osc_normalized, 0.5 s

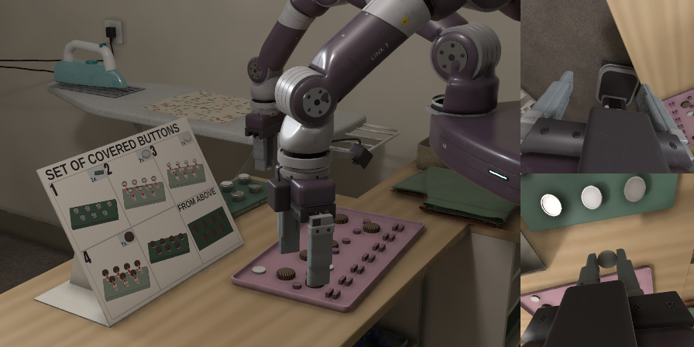R 312 -594 903, 0 1 -100, -81 -58 -1, 28. L 535 190 1040, 0 0 -100, 0 -100 0, 94. Base. Camera 910 1104 1503, -31 -89 -33, -95 33 0

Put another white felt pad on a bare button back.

[-0.024, -0.509, -0.135, -0.006, -0.002, -0.026, 0.45, 0.000, 0.000, 0.000, 0.000, 0.000, 0.000, -1.00, 0.000, 0.000, 0.000]
